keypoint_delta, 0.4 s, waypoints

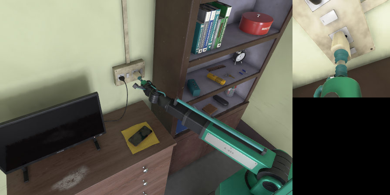R -35 736 973, -49 0 87, 22 -97 12, 40. Camera 1035, 1 68 73, 100 -1 0

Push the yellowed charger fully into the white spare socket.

R495500509
